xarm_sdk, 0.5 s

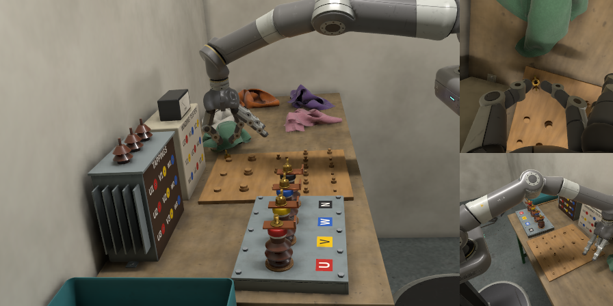R 772 -186 79, 2 -12 -99, -98 -19 0, 16, tips 0 -20 176, 30 125 157, 0 18 178, -30 125 157. Camera 546 1253 573, 14 -93 -35, -99 -11 -10
arm.set_servo_cartesian([772.1, -185.6, 78.9, 179.9, -7.2, -78.9])
arm.set_gripper_position(87)
arm.move_thumb(0.0, -20.5, 175.7)
arm.move_index(30.3, 124.9, 156.7)
arm.move_middle(0.0, 18.5, 177.6)
arm.move_ring(-30.3, 124.7, 156.8)

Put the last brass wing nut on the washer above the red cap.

arm.set_servo_cartesian([773.0, -190.1, 45.0, 180.0, -7.2, -78.9])
arm.set_gripper_position(91)
arm.move_thumb(0.0, -21.0, 175.8)
arm.move_index(30.3, 124.6, 156.9)
arm.move_middle(0.0, 18.8, 177.7)
arm.move_ring(-30.3, 125.0, 156.6)
